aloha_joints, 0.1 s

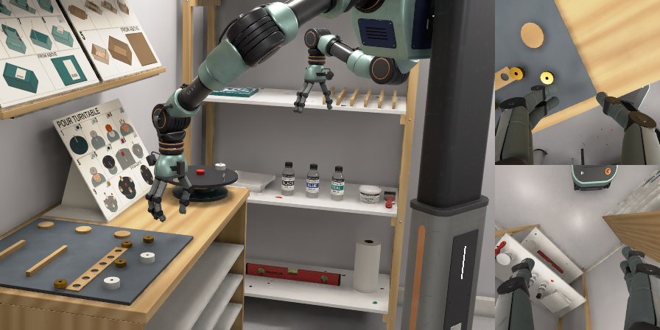R joints 37 -7 72 -6 -109 -88, 594 -180 227, 0 0 -100, 0 100 0, 126, tips 0 -75 146, 12 74 147, -12 74 147. L joints -36 68 84 72 -52 92, 268 595 77, 0 0 -100, 15 -99 0, 56, tips 0 37 146, 12 -36 147, -12 -36 147. Torso joints 936. Base. Camera -1066 1407 595, 76 -60 -25, -61 -79 3
[-0.620, 1.192, 1.467, 1.263, -0.913, 1.604, 0.44, 0.000, 0.037, 0.146, 0.012, -0.036, 0.147, -0.012, -0.036, 0.147, 0.641, -0.125, 1.257, -0.105, -1.899, -1.531, 1.00, 0.000, -0.075, 0.146, 0.012, 0.074, 0.147, -0.012, 0.074, 0.147, 0.936, 0.000, 0.000, 0.000]

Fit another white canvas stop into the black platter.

[-0.708, 1.234, 1.341, 1.434, -0.806, 1.425, 0.45, 0.000, 0.037, 0.146, 0.012, -0.037, 0.147, -0.012, -0.036, 0.146, 0.640, -0.125, 1.258, -0.106, -1.900, -1.532, 1.00, 0.000, -0.075, 0.146, 0.012, 0.074, 0.147, -0.012, 0.074, 0.147, 0.936, 0.000, 0.000, 0.000]
